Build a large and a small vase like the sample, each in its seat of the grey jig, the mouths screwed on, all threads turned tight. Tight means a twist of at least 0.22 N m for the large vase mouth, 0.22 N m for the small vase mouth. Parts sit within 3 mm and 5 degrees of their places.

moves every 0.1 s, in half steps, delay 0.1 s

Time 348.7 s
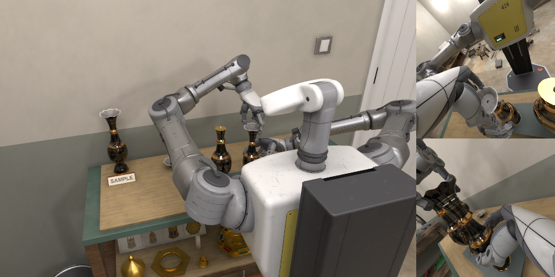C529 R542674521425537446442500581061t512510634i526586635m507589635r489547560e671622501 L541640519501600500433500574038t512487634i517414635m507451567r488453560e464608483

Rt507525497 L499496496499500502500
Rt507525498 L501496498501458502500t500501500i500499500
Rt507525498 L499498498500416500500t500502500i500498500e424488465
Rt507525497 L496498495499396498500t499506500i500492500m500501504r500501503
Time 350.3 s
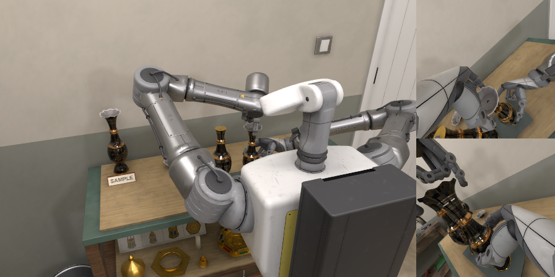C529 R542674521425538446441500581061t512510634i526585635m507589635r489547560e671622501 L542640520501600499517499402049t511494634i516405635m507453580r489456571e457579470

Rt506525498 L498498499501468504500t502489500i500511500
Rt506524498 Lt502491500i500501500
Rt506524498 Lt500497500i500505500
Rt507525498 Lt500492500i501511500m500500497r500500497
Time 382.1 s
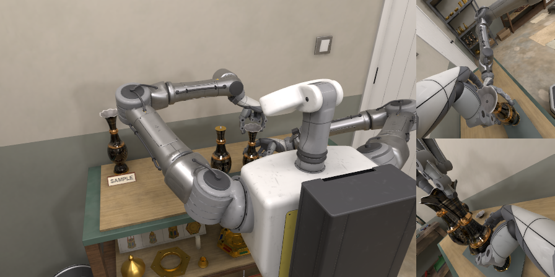C529 R542674521424537446442500582061t512510634i526586635m507589635r489547560e671622501 L541641519500600500403500474038t513487634i515414635m507451568r489453560e443590466

Lt500501500i501499500
Lt500502500i501498500
Lt500502500
hold
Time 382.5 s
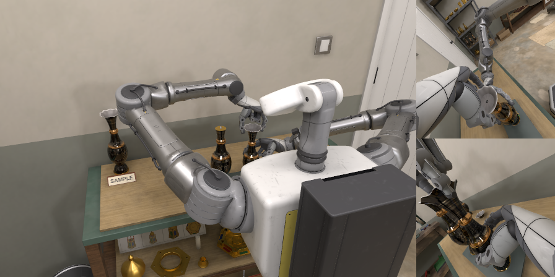C529 R542674521424538446442500581061t512510634i526586635m507589635r489547560e671622501 L541641519500600500403500474041t512488634i516412635m507451568r489453560e443590466

hold
Li499500500
hold
Lt500499500
Li500501500
Lt500501500i500498500m500501502r500501502
R499502496 Lt499505500i500494500m500501506r500501505
R499500496t502518499i499490499m499491499 Lt499508500i501491500m500501506r500501506
R499498496t501506500i500497500m500497500 Lm500500507r500501506
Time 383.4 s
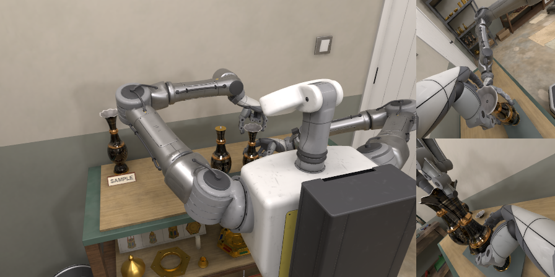C529 R542674521425538446442500581061t512510634i526586635m507589635r489547560e671622501 L541641519500600500403500475048t511493634i516406635m507453573r489455565e443590466

Rt500499500i500501500m501500500 Li500496500m500500506r500501505
Rm500501500 Lm500500505r500502504
Rt500499500i500501500 L499496496m500500503r500501503
R497496497m500501500
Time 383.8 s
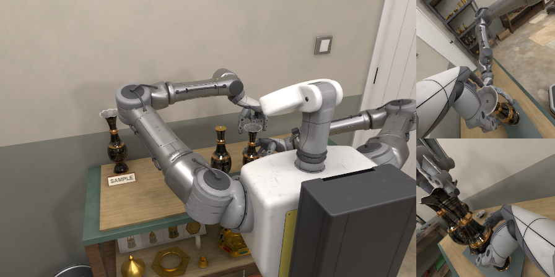C529 R542674521425538446442500581065t512508634i526588635m508591635r489547560e671621501 L541641519500600500403500475054t511497634i516402635m507453579r489456570e443590466

Rt500497500i500503500m500502500 Lm500500501
Rt499495500i499509500m500507500r500499503 L499496498
Rt499493500i500512500m500509500r500497507 L499494498
Rt499494500i500510500m499508500r500497507
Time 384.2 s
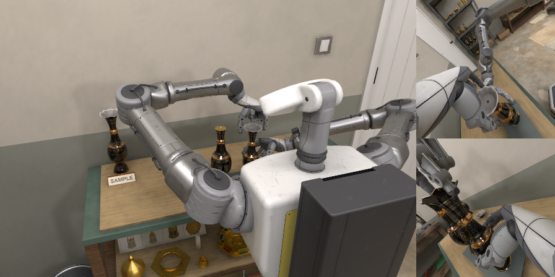C529 R542674521425538446442500581074t511504634i526594636m507596635r489546562e671621501 L541641519500600500403500475054t511497634i516402635m507453580r489456571e444590466

Rr500498507
Rt500499500i500502500 L497498497
Rr500500503
hold
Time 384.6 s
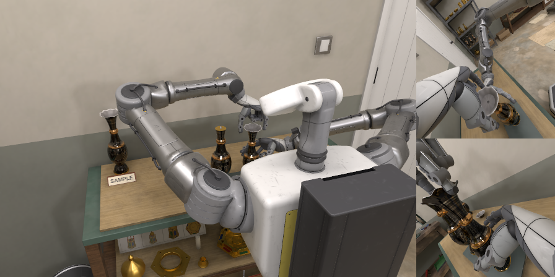C529 R542674521425538446442500581086t510500634i526601636m507602635r489543570e671621501 L541640519500600500403500475054t511497634i516402635m507453580r489456571e444590466

hold
R515490508 L499478496t500502500i501498500
R533480520 L499454496t499505500i500494500
R548474532e537526469 L501434498t499507500i500493500e511470495
R559470540e535522468 L496426501500498500500
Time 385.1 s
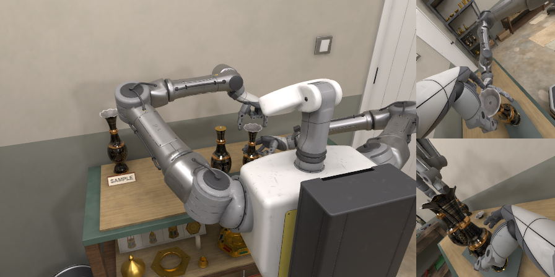C529 R545672523425538446442500581086t510500634i526601636m507602635r489544571e674623499 L541636519500600500403500474057t511499634i516399635m507453580r489456571e444588466

R564464543503504495500e533492470 L472440520500488500500
R566460544507508488500 L445468540500478500500
R565454546511510478500 L426504549500472500500
R567450548512514474500 L422530548500472500500
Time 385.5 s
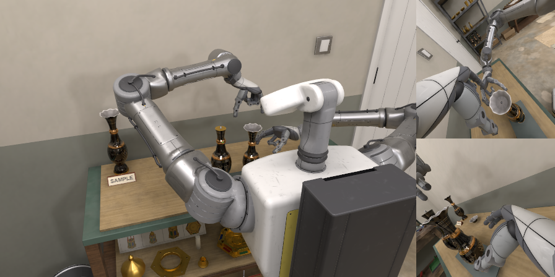C529 R559665533425542449444500583086t510500634i526601636m507602635r489544571e682620491 L536624524500600500406500466065t510504634i516394635m507453580r489456571e443583462

R568446550513516472500 L421546545500472500500
R570446545515516471500 L424550540502472501500e470520483
R574444536515516471500 L423552536502472501500e472518483
R578444520515516471500 L422552532502474501500e472522483
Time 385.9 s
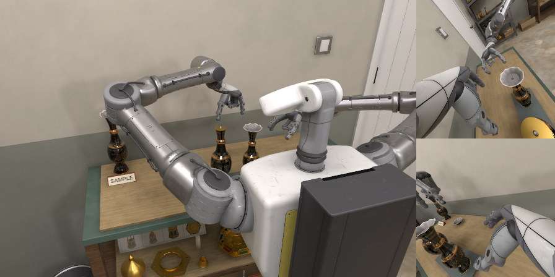C529 R577654545432564464456503590086t510500634i526601636m507602635r489544571e687600481 L517634536500600499417500445065t510504634i516394635m507453580r489456571e435588458

R579450493515516471500 L420554526500474500500
R577456470515514471500 L418556525500472500500
R565464457512512474500 L417556521502472501500
R552472455511512478500 L416554519502472501500
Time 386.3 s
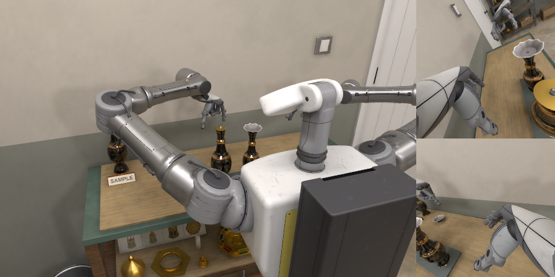C529 R593645545442578477466502594086t510500634i526601636m507602635r489544571e693595469 L502645542501600499428500431065t510504634i516394635m507453580r489456571e430592455

R536482459508508483500 L415554517502472501500e476522480
R523488469505504488500 L414552513501474502500e478522481
R510494483502502493500 L412552512500474500500e478522479
L411552510502472499500
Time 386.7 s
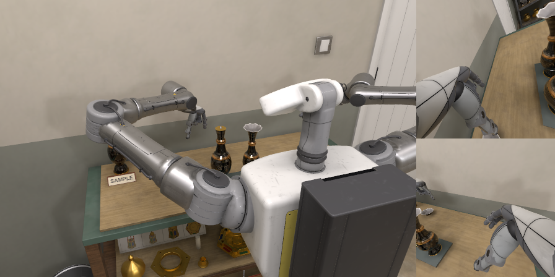C529 R602641538451586487473499596086t510500634i526601636m507602635r489544571e697592456 L484656546500600499443500418065t510504634i516394635m507453580r489456571e424597450

L413552507502472501500
L419556506501474502500
L431558505500474500500
L447560502502476499500
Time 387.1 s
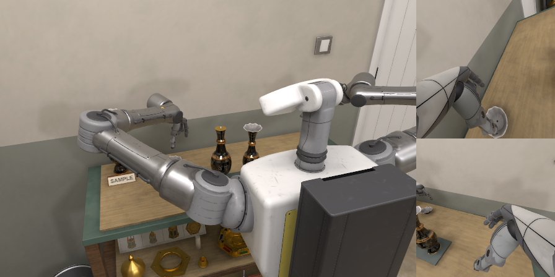C529 R602641537452587487473500596086t510500634i526601636m507602635r489544571e697592456 L465669548500600499461499408065t510504634i516394635m507453580r489456571e420603445

L469556500502482501500
L485546500501488502500e503520510
L496524499e505508509
L499506498
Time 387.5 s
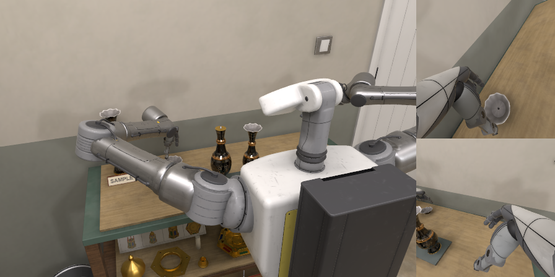C529 R602641537452587487473500596086t510500634i526601636m507602635r489544571e697592456 L457681549500600499475499403065t510504634i516394635m507453580r489456571e418609445

hold
hold
L499518498
L499540498
